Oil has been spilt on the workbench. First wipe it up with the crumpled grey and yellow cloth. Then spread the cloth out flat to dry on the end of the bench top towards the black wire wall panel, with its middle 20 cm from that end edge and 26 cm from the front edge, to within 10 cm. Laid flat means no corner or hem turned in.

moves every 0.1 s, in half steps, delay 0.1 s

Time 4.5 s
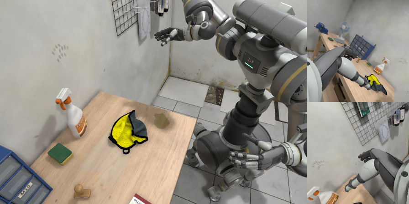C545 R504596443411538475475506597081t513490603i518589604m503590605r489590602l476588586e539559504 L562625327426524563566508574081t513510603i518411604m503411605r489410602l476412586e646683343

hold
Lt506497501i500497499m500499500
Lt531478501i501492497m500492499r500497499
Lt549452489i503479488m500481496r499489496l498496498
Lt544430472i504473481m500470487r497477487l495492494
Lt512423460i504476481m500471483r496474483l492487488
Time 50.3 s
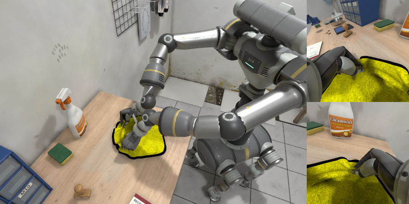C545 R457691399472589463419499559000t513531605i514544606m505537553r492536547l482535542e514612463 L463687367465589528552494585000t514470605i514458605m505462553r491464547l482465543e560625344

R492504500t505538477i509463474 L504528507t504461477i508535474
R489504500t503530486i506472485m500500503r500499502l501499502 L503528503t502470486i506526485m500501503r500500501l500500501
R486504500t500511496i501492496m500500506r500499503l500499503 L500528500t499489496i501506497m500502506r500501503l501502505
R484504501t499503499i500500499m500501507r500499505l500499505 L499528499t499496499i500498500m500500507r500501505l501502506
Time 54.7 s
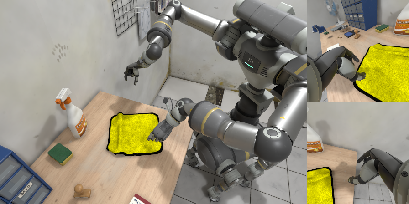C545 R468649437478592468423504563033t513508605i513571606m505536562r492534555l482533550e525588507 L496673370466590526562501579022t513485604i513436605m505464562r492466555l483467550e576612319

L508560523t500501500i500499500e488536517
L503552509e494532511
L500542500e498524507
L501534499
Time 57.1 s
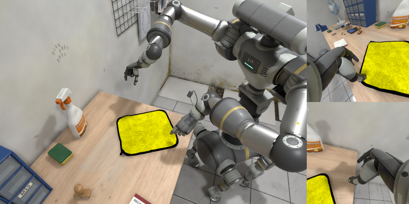C545 R467649437478592468423504563033t513508605i513571606m505536562r492534555l482533550e525588507 L521666371467590527564500577028t512489604i513433605m505463562r492466555l482467550e588609310

L508440413t500503500i500497500e585466461
L508444418e579472470
L506464451
L500486483
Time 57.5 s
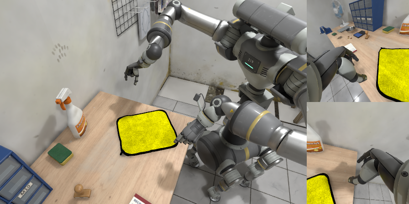C545 R468649437478592468423504563033t513508605i513571606m505536562r492534555l482533550e525588507 L523653353467590527564500577032t512491604i513430605m505463562r492466555l482467550e606601301

hold
R499502501
R500500500
hold
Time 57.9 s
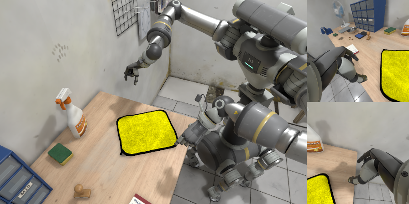C545 R467649437478592468423504563033t513508605i513571606m505536562r492534555l482533550e525588507 L523651351467590527564500577033t512492604i513429605m505463562r492466555l482467550e608601300

R496516482t500501500
R490544449500500503500t500507500i500494500 L500500500
R488566423t500502500i500499500
R487572416500500503500t500502500i500497500
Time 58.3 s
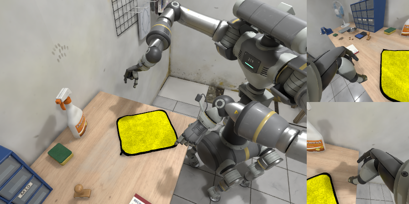C545 R467653432477592468423503563032t513509605i513570606m505536562r492534555l482533550e523589502 L523651351467590527564500577033t512492604i513429605m505463562r492466555l482467550e608601300

R485570418498500504500t501510499i501491499m500500499l500500499
R487570419t500501500i500499500m500500501l500499500
R488570420500500503500t500503500i500497500
R488570426501500504500m500500501l500500501
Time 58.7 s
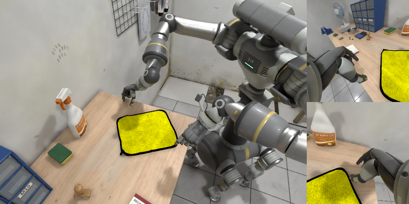C545 R463668414475591467423502563021t513516604i513563605m505536562r492534555l482533549e515597482 L523651351467590527564500577033t512492604i513429605m505463562r492466555l482467550e608601300

R492564442
R495558466
R498552486499500501500e501528472
R499548496
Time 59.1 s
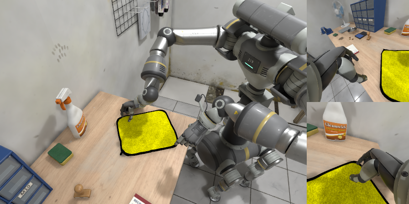C545 R461683402474591468423500564022t513515605i513563606m505536563r492534555l482533550e514607467 L523651351467590527564500577033t512492604i513429605m505463562r492466555l482467550e608601300

R500538500
R498526504
R494512511
R490504521
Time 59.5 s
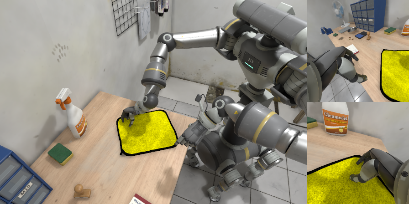C545 R461691401473591468423500563022t513515605i513563605m505536563r492534555l482533550e514611465 L523651351467590527564500577033t512492604i513429605m505463562r492466555l482467550e608601300

R485504531
R479504539
R478504543t498502500i499501500
R477504546
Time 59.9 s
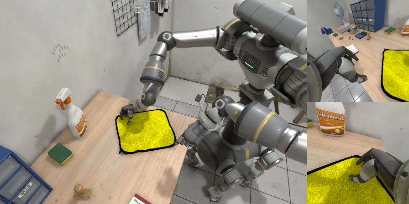C545 R458691407473591467423500563023t514514605i513562605m505536563r492534555l482533550e514611469 L523651351467590527564500577033t512492604i513429605m505463562r492466555l482467550e608601300

R479498542t497502499i499502500
R481488538
R487466527t498500499i500504500
R494438514
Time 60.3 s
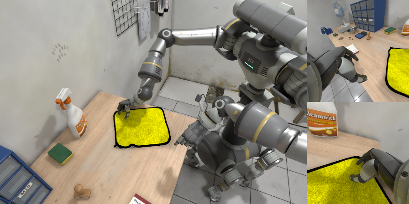C545 R454690415473591467423500563022t512516604i512563605m505536563r492534555l482533550e514610476 L523651351467590527564500577033t512492604i513429605m505463562r492466555l482467550e608601300

R504422516t501497500
R515420527t501497501e509446544
R527422543t501496501i500502500e515446560
R537426559e523452577
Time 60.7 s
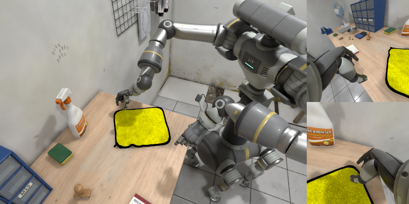C545 R454675420473591467423500563025t512514604i512566605m505536563r492534555l482533550e515601483 L523651351467590527564500577033t512492604i513429605m505463562r492466555l482467550e608601300

R545430568t500497500i500503500
R548434571e537480594
R545432571t500497500i500503500e543494595
R543432572
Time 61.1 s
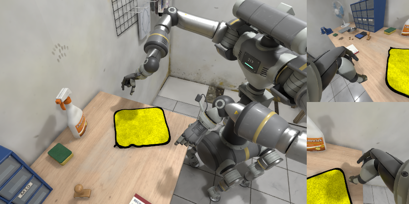C545 R464659433473591467423500563030t512510605i512569605m505536563r492534555l482533550e522593502 L523651351467590527564500577033t512492604i513429605m505463562r492466555l482467550e608601300

R535448555
R516476526
R501496504
hold
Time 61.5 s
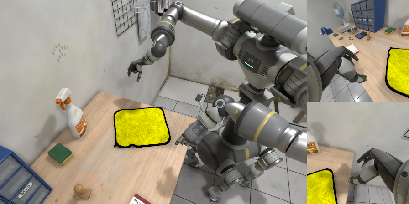C545 R471649445473591467423500563033t512508605i512571605m505536563r492534555l482533550e530592516 L524651351467590527564500577033t512492604i513429605m505463562r492466555l482467550e608601300

hold
L476508512487516498500t500499500i500501500
R500500500 L448520521477532497500
L436526525473538495500
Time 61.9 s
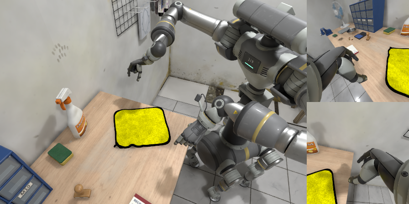C545 R471648445473591468423500563033t512508605i512571605m505536563r492534555l482533550e530592516 L522651352468591525567503574033t512492604i513429605m505463562r492466555l482467550e605601301

L438524525473538495500t500498500i500502500
L440522527473538498500t501495500i501505500m500500499e443492530
L440522527473538498500t500499500i500501500m500500499e444490534
L438524525472538496500t500496500i500504500e445494535
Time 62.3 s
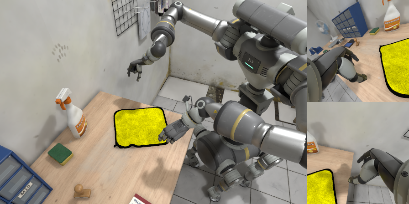C545 R471649445473591468423500563033t512508605i512571605m505536563r492534555l482533550e530592516 L508657357477596514585513551030t512490604i513432605m505463562r492466555l482467550e593600307

L440524527473538498500t500501500i499500500m500500501e447496537
L440524527475538496500t500499500m500500501
L440522527475538496500i500501500
L440522527473538498500i501500500
